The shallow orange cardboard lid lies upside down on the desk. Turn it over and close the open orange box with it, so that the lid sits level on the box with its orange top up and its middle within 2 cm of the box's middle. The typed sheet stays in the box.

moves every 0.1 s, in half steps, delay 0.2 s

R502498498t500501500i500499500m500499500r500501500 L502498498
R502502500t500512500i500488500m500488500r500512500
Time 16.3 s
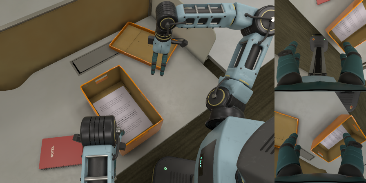C561 R521657371500600500482500402112t519434631i519566631m481566631r481434631e597606366 L478652276500600500517500598112t519566631i519434631m481434631r481566631e489609201

R501510506
R498526520500504502500t500511499i500489499m500489499r500511499
R494544537500506502500t500511499i500490499m500490499r500510499
R490564554502508502500t500512500i500489500m500489500r500511500 L502500498
R488578566502510502500t500513500i500488500m500488500r500512500
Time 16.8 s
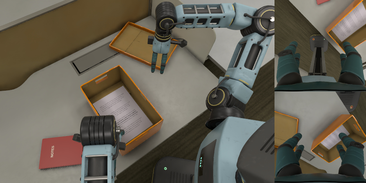C561 R521659372500600500482500402091t519447631i519554631m481554631r481446631e597606366 L478652276500600500517500598112t519566631i519434631m481434631r481566631e489609201

R487588574502512502500t500513500i500488500m500488500r500512500
R487594578502512502500t500512500i500488500m500488500r500512500
R487596580502512504500t500512500i500488500m500488500r500512500
R487596580504512504500t500505500i500488500m500488500r500512500
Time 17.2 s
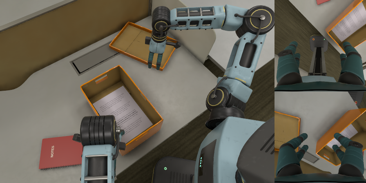C561 R518674385499600499475499403059t519464631i519539631m481539631r481461631e592611371 L478652276500600500517500598112t519566631i519434631m481434631r481566631e489609201

R487594580504512504500t500505500i500495500m500495500r500505500
R487594580504512504500i500495500m500495500r500505500
R485596580504514504500t500504499i500494499m500494499r500506499
R485596580504514504500t500511497i500483495m500482495r500518495
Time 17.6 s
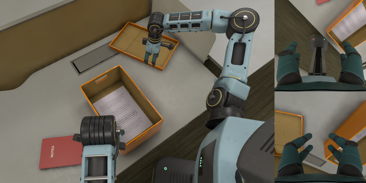C561 R515691400498600500469499405039t519473631i519529631m481529631r481471631e586619376 L478652276500600500517500598112t519566631i519434631m481434631r481566631e489609201

R485596580504512504500t500504500i500494499m500494499r500506499
R485594580504512504500t500497501i500503501m500503501r500497501
R485594580504512504500
R487594580504514504500
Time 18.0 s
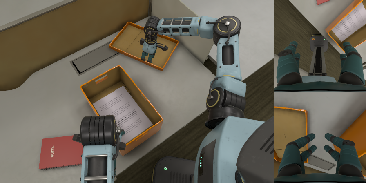C561 R512708414497600501462499408022t519480630i519518629m481518629r481482629e579634380 L478652276500600500517500598112t519566631i519434631m481434631r481566631e489609201

R489590574504512502500
R489580564504510502500
R491560545504508502500
R493540529
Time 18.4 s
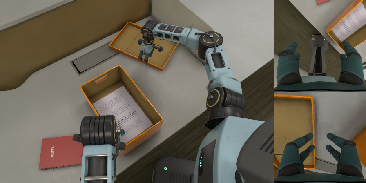C561 R510725429495600501455499411033t519475631i519525631m481524631r481476631e568655379 L478652276500600500517500598112t519566631i519434631m481434631r481566631e489609201

R498520514
hold
R502500500502502500500
hold
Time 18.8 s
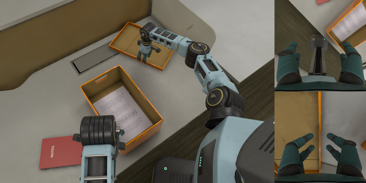C561 R508732434495600502452499412033t519475631i519525631m481524631r481476631e562660378 L477652276500600500517500598112t519566631i519434631m481434631r481566631e489609201

hold
hold
hold
hold
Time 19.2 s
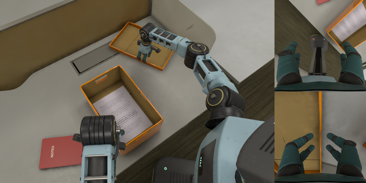C561 R508732434495600503452500412033t519475631i519525631m481524631r481476631e562660378 L478652276500600500517500598112t519566631i519434631m481434631r481566631e489609201

R504494496
R503494494
hold
R504498496
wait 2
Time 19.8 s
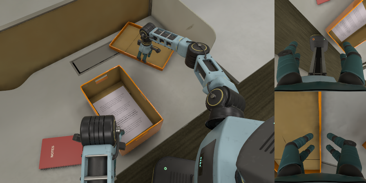C561 R509732434495600503452500412033t519475631i519525631m481524631r481476631e563660378 L478652276500600500517500598112t519566631i519434631m481434631r481566631e489609201

R502502496500500502500t500505500i500495500m500495500r500505500
R502506496502500502500
R504518498503500506500t500505500i500495500
R504526498505500507500i500495499m500495499r500505499
R504534498505500507500t500509497i500486495m500486495r500514495
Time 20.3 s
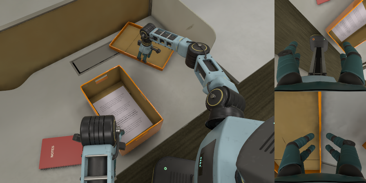C561 R508733434494600503452500412025t519479631i519521631m481521631r481479631e564660378 L478652276500600500517500598112t519566631i519434631m481434631r481566631e489609201

R504532496505500507500t500503499i500495499m500495499r500505499
R504526496503500508500t500511496i500484494m500484494r500516494
R504516496t500501502i500501503m500501503r500499503
Rt500500502i500504503m500501503r500496503
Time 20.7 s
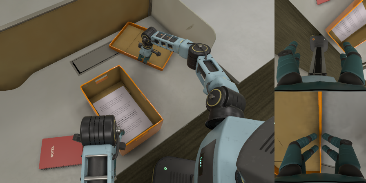C561 R509738434490599506452500412010t519485629i519512628m481512629r481488629e565661377 L478652276500600500517500598112t519566631i519434631m481434631r481566631e489609201

Rt500499501i500498500m500498500r500503500
Rt500515493i500477488m500478488r500523488
R502498498t500525486i500464475m500465475r500536475
Rt500524485i500465473m500465473r500537472
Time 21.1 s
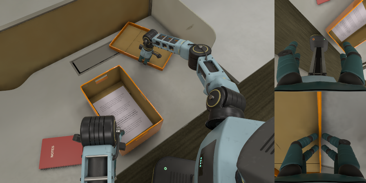C561 R509740434488599506452500412008t519487630i519512630m481510630r481488630e566662377 L478652276500600500517500598112t519566631i519434631m481434631r481566631e489609201

Ri500466474
Rt500522487
hold
Le516470502
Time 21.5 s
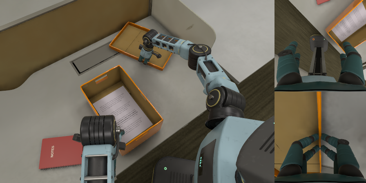C561 R509740434488599506452500412000t519492628i519507629m481507629r481492629e566662377 L478652276500600500517500598112t519566631i519434631m481434631r481566631e489609201

L504500498e534440502
Le551422506
Le558422511
Le565426519
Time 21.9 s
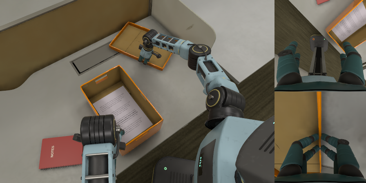C561 R509741434488599506452500412000t519492628i519507629m481507629r481492629e566662377 L478653276500600499518501598112t519566631i519434631m481434631r481566631e493601201

Lt500493500i500507500m500507500r500493500e561436523
R500492496 L500498498504498500500t500488500i500512500m500512500r500488500
R497482492 L500498502506494497500t500488500i500512500m500512500r500488500e517484508
R494466487498500502500 L501500508511488493500t500489500i500511500m500511500r500489500
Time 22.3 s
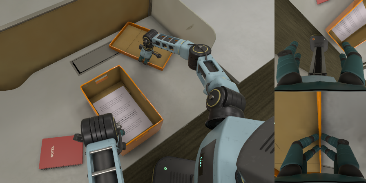C561 R509740434488599506452499412000t519492628i519507629m481507629r481492629e566662377 L478652276500600500517500599103t519559631i519440631m481440631r481560631e503590204

R490448481496500504500 L502500516517480490500t500489500i500511500m500511500r500489500
R487428477493502507500 L503502522522474485500t500489500i500511500m500511500r500489500
R483410474491502509500 L505502526528472483500t500489500i500511500m500511500r500489500
R480396468489504511500 L503504528530470482500t500489500i500511500m500511500r500489500
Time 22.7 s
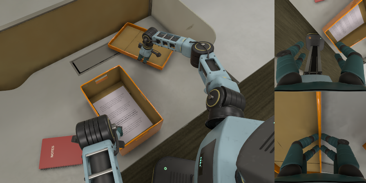C561 R507734432486599505451498413000t519491628i519507628m481507629r481492629e568659378 L478652279505600507509492599078t519546631i519452631m481452631r481548631e503590203

R475386463486504514500 L503504528530468482500t500489500i500511500m500511500r500489500
R473378459484504514500 L503504528530468482500t500495500i500510500m500510500r500490500
R469374459482504516500t500523486i500468476m500467475r500537471 L505504528530468482500t500496500i500505500m500505500r500495500
R469374457480506518500 L505502530530468482500i500502499m500502499
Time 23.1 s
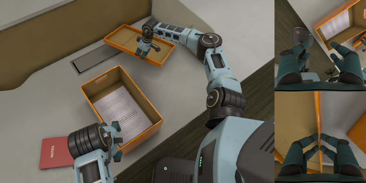C561 R503717427480598498450488414000t519491629i519506628m481506628r481491630e573649380 L478653285512596526488475596052t519533631i519465632m481465632r481536632e500592200

R467374456480506518500 L505504530530470482500t500492498i500509498m500509498r500491498
R468376453478506521500 L505504530530470482500t500499499i500502499m500502499r500498499e492510481
R466376452476506521500 L505504528530468482500t500501500
R466378450475506523500 L505504528530468480500i500498501m500498501
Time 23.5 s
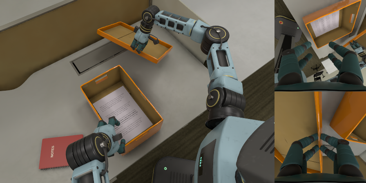C561 R496692418468594487449471419000t519491629i519506628m481506628r481491630e576640381 L479654292516586548465460584039t519527630i519472630m481472630r481528631e498595194

R464380448475508523500m500468476r500538470 L505504528530468480500
R461382446473508525500 L505504530530470482500
R461384444473508527500 L505504530530468482500
R461386442471508528500 L505504530530468482500
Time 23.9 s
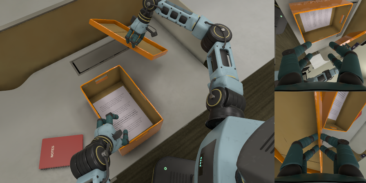C561 R488671409455585474450452428000t519491629i519506628m481506628r481491630e576639381 L479655298514575565444452567044t519530631i519470631m481470631r481530630e496597191

R461390440469508530500 L507504529528468483500
R460396436467510530500 L507504529528470483500
R458402436468510532500 L505506530530470482500
R458410436468510532500 L505506530530468482500
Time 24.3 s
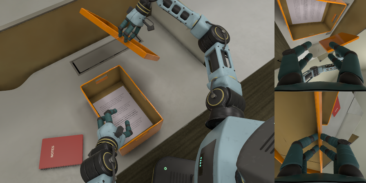C561 R481654400442573464455434439000t519491629i519506628m481506628r481491630e574640381 L480655303508563577429449549044t519530631i519470631m481470631r481530630e495599189

R458418434466510532500e524468497 L507506527530468482500
R460428436466510532500e530460495 L507504529530468482500
R462438436466510532500i500468477r500538469e531462492 L507504529530468482500
R462448436466510532500e527474493 L508504531530468482500
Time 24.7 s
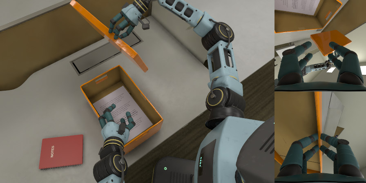C561 R473638389428553455466416457000t519491629i519506628m481506628r481491630e577636381 L480656310498547588416451525044t519530631i519470631m481470631r481530630e494601190

R462456436466512532500 L508506531530468482500
R462464436466512532500 L508506531530470482500
R464472436468512532500 L508504531528470483500
R467482439469510530500 L508504531528468483500
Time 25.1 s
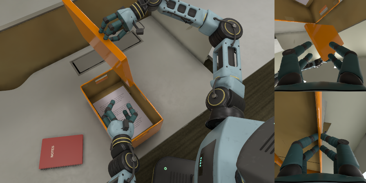C561 R466629377417528452481404478000t519491629i519506628m481506628r481491630e582630379 L481657316485532594409459499044t519530631i519470631m481470631r481530630e492604195

R472490447475508525500 L508506531530468480500
R479496462482506518500 L508504533530468482500
R489498475489504511500 L504504534530468482500
L498502534530468482500
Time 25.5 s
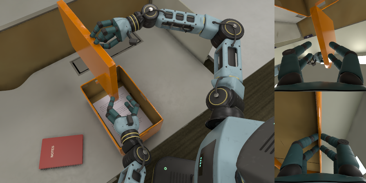C561 R459625367411503454497400497000t519491629i519506628m481506628r481491630e583632379 L482657323468516593408474472044t519530631i519470631m481470631r481530630e488612205

R501498494 L494502535530468482500
L488500534528470483500
L486502532524474485500
L487500526519480490500
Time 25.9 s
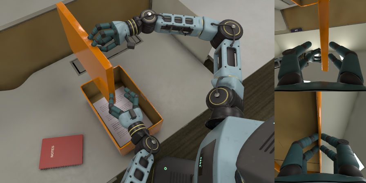C561 R458625366411500455500400500000t519491629i519507628m481506628r481491630e583632379 L480658329451505587413490452044t519530631i519470631m481470631r481530630e486622215

L490500517513486492500
Rm500468476r500538468 L495498507
L498498502
hold
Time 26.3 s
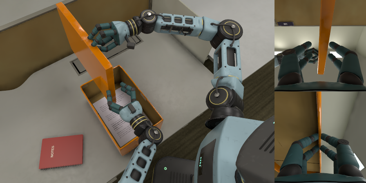C561 R458625366411501454499400500000t519491629i519507628m481506628r481491630e583632379 L477658333443500582418500443044t519530631i519470631m481470631r481530630e487628221

L502498498
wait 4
L504498496
L503496494
hold
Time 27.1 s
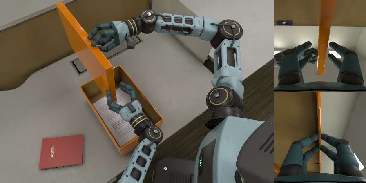C561 R458625366411501454500400500000t519491629i519507628m481506628r481491629e583632379 L477658334443500582418500443044t519530631i519470631m481470631r481530630e487628221

hold
hold
L498500500500500502500i500501500m500501500
L494500503498500504500t500494499i500510498m500510498r500491499e505492509
L489500507497500506500t500497500i500503500m500503500r500497501e505494511
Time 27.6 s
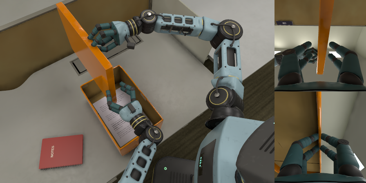C561 R458625366411501454500400500000t519491629i519507628m481506628r481491629e583632379 L477658333443500582418500443044t519530631i519470631m481470631r481530630e487628221

L485500510497500506500t500492498i500512497m500512497r500488498e505496511
L485500510496500504500t500501501i500498501m500498501r500501501
L487500508496500504500t500502501
Li500494501m500494501r500505501
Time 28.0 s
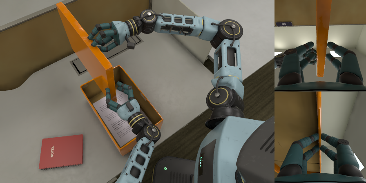C561 R458625366411501454500400500000t519491629i519507628m481507629r481491629e583632379 L475658335443500582418497443029t519524630i519478630m481478630r481522630e488627222

hold
hold
Lt500495500i500505500m500505500r500495500
Li500505500m500505500r500495500
Lt500494500i500505500m500505500r500495500
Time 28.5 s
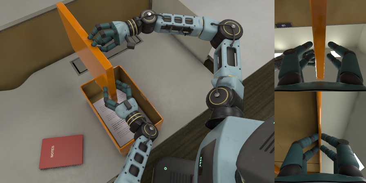C561 R458625366411501454500400500000t519491629i519507628m481507629r481491629e583632379 L473658336443500582418494443038t519527631i519473631m481473631r481527631e488627223

Lt500495500i500505500m500505500r500495500
Lt500495500i500505500m500505500r500495500
Lt500499500i500501500m500501500r500499500
Lt500488496i500518494m500517494r500483494
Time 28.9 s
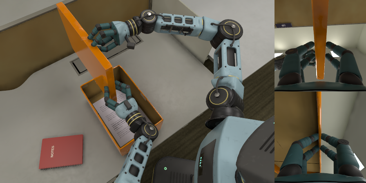C561 R458625366411500455500400500000t519491629i519507628m481507629r481491629e583632379 L473658336443500582418494443025t519519631i519479631m481479631r481520631e488627223

Rt500522487m500468477r500538467 Lt500477489i500534483m500533483r500467483
Lt500470484i500543473m500543473r500458473
Lt500472484m500542473
Lt500473485i500542472r500460474
hold
Lt500474486
hold
Rt500517491i500474483m500474484r500531477
Rt500506497i500490495m500491495r500512494
R504496498500500502500t500499500i500501500m500501500r500499500
Rt500497500i500503500m500503500r500497500
Rt500496500i500505500m500505500r500496500
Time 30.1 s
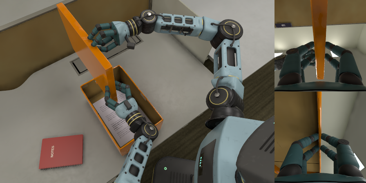C561 R458625366411501455500400500001t519490629i519508629m481507629r481490630e583632379 L473658336443500582418495443021t519517630i519480631m481480631r481518630e488627223

Rt500491501i500511501m500511501r500492500
Rt500490502i500510502m500510502r500491501 Lt500476488i500542472r500462475
Rm500508502r500492501 Lt500482492i500540474m500536476
Ri500506501m500506501r500492501
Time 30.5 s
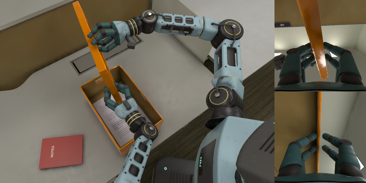C561 R459625366411500455500400500020t519481630i519517630m481516630r481481630e584632379 L473658336441500581419496441014t519512627i519482630m481485629r481518630e488627223

R508498499r500493501 Li500540473m500535476
R517498506m500503500r500494501 Li500538475m500534477
R539498520 L508496497497506506500
R561498535 L511498495495506511500
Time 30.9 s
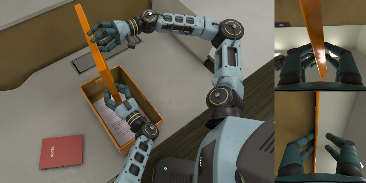C561 R460625367411500455500400500029t519477631i519522631m481522631r481475630e585631379 L473658336441500580420496441012t519513628i519485629m481487629r481518630e488627223

R583496553r500500501 L516500486490506517500t500481491i500528482m500527482r500461474
R596494565r500503500 L522502479485504524500i500526484m500519488
R603494570t500504499i500497499m500496499r500504499 L527504473479502531500m500517490
R605492572t500510498i500491498m500491498r500511498 L529508468476502535500t499481489r500464474
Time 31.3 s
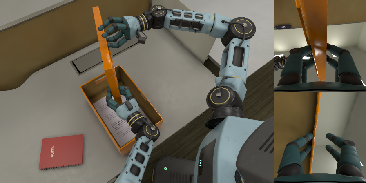C561 R470625374411500455500400500031t519475632i519522631m481523631r481469632e591627377 L474658335442500581419489442000t519509627i519494625m481499623r481512628e488626223

R598492565t500515496i500484495m500484495r500519495 L530514464474500537500
R585492556t500511496i500484494m500484494r500525493e532494482 L530516464472500538500i500528480r500463473e517462508
R561496539t500493501i500508502m500508502r500501500e519500490 L532518466472500538500i500526482r500464473
R537498524m500514504r500493503e509502495 L530520468470498538500
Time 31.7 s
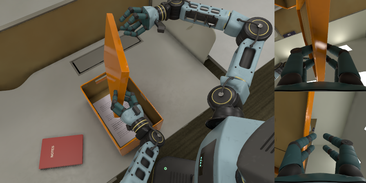C561 R488624386411500455500400500010t519486629i519512628m481512628r481480629e602623371 L479660330443499582423465446000t518509628i519494626m481497624r481511629e489621223

R519500510e504502500 L530526466470498538500e507490507
Rt500497501 L530528466470498536500t500480488m500518491e500502504
L530532466470500536500e494516499
L530534466470500534500i500527481m500516492r500464472e496514502
